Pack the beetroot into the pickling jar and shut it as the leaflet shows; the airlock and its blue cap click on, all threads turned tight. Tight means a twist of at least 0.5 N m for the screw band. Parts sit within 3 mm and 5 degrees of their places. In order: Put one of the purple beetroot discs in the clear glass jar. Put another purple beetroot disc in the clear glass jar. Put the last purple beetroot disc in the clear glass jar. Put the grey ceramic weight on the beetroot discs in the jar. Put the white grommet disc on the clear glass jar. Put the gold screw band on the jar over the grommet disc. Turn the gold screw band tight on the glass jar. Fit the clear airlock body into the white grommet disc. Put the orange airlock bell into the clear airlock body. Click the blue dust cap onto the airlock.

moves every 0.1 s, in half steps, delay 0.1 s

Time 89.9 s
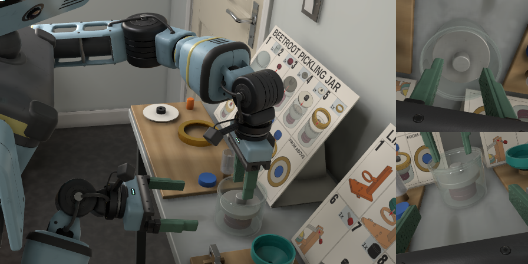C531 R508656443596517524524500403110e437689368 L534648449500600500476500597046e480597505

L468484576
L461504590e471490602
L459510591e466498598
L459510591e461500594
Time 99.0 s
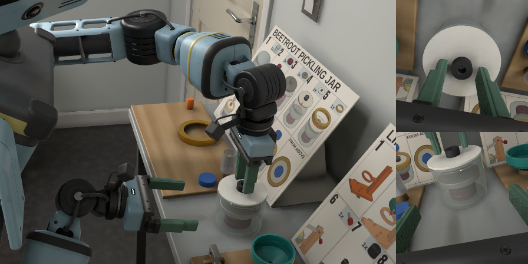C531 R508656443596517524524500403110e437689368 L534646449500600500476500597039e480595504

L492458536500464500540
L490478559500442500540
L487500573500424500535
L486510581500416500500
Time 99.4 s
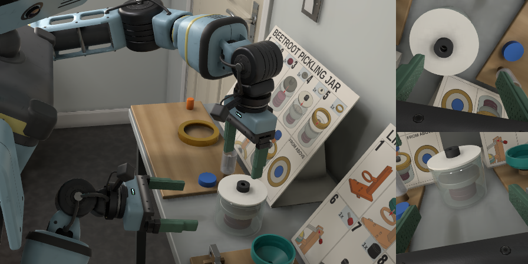C531 R508656443596517524524500403110e437689367 L532640458500600500445500583097e478590511

L484512582500414500500e478494572
L484512582500414500500e474494570
L484512582500416500500e471496566
L484512582498416501500e469500566
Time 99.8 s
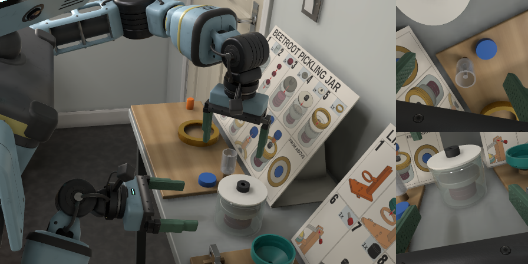C531 R508656443596517524524500403110e437689368 L529642476501600500406500533110e473589527

L484512582498416501500e469498558
L484514582500414500500
L483512580501414502500
L485512579500416500500
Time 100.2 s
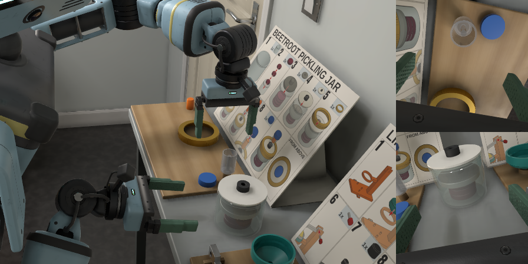C531 R508656443596517524524500403110e437690368 L526645494500600500405500469110e466589541

L486518578500416500500
L485522576500420500500
L486528574501430502500
L486536574501458502500
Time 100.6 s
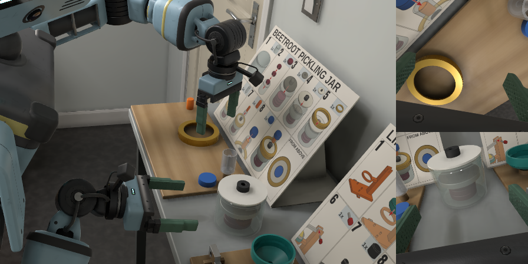C531 R508656443596517524524500403110e437690368 L522649511500600500441500419110e458590551

L486542571e467512533
L489536553e476512525
L493524533e485512514
L498514516
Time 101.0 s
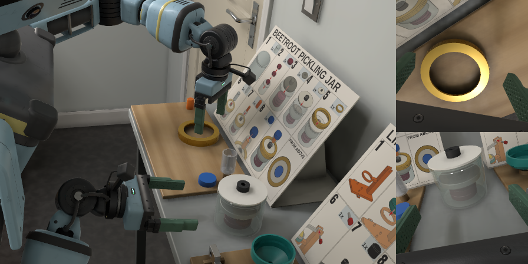C531 R508656443596517524524500403110e437689368 L520657525500600500451500413110e451594558

L501504504
hold
hold
L497512499
L496526498
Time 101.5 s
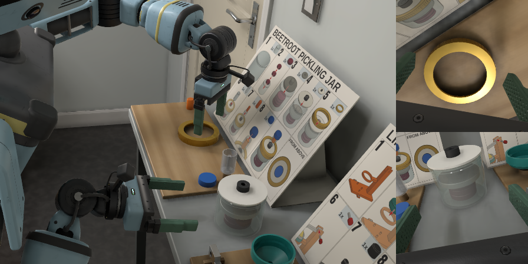C531 R508656443596517524524500403110e437689368 L520658526500600500451500413110e451595559

L494534499
L494536502
L488530508
L482522509
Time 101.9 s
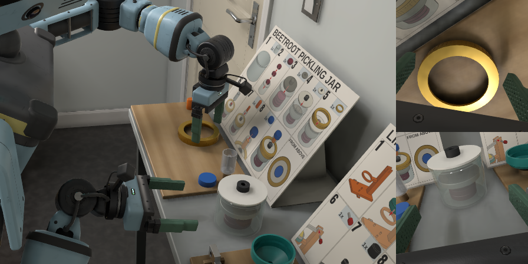C531 R508656443596517524524500403110e437689368 L519665526500600500451500413110e450598560

L480512510
L480504510
L485502507
L493500504
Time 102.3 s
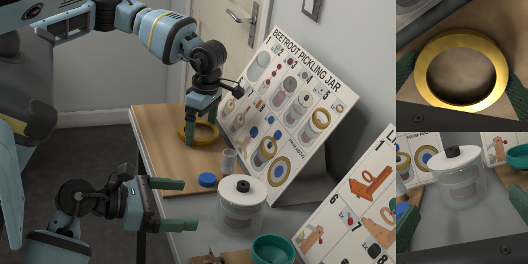C531 R508656443596517524524500403110e437689368 L515668528500600500451500413110e447599562

hold
L500500500
L500500500500500500490
hold
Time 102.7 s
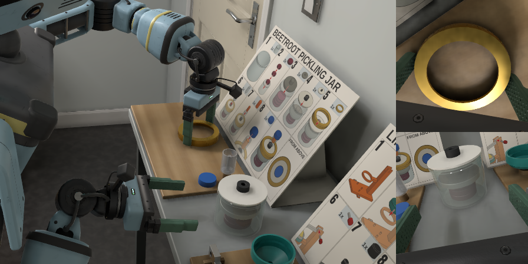C531 R508656443596517524524500403110e437689368 L514668529500600500451500413110e446599563

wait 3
L500500500500500500490
hold
hold
R516504506 L500482500
R534510511 L502460496
R544512517 L505436482
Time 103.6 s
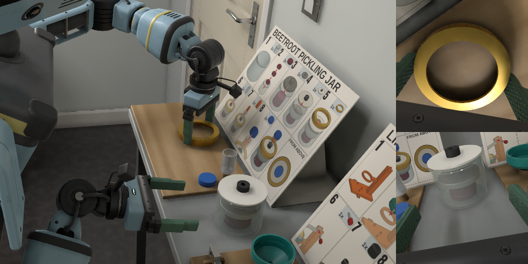C531 R510657443596517524524500403110e438689368 L514667529500600500451500413106e446599563

R548514519 L508424468500492500500e512462485
R549514516 L510434460500462500500e517460479
R548514514 L512456456500430500500
R545510514 L513472451500416500500
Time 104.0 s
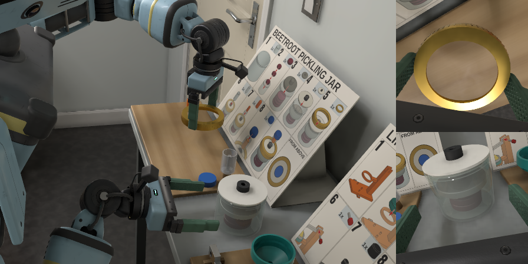C531 R520660447596517524524500403110e444688371 L515652523500600500463500407106e448591560

R542506513 L517474441500412500500
R540508510 L517484434500412500500
R542508509 L517486431500414500500e537474454
R537506509 L519486430500412500500
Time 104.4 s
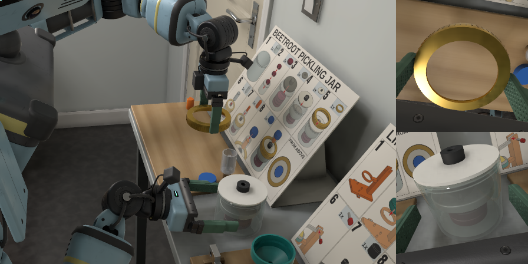C531 R530662450596517524524500403110e450687373 L518647510500600500527500404106e455587554

R532504508500500500496 L518486429500412500500
R518502505 L518486429500412500500
R504502502500500500496 L518486429500414500500
L518488429499412498500
